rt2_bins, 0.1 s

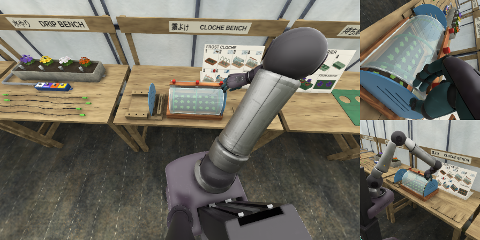R 477 -252 219, 40 -8 -91, 19 98 0, 19, tips 15 31 125, 24 65 126, 6 64 126, -10 41 65, -21 39 59. Base. Camera 8 138 787, 50 -11 -86, -21 -98 0

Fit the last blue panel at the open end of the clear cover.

0 127 129 129 128 128 128 207 128 128 128 128 128 128 128 128 128 128 128 128 128 128 128 128 128 128
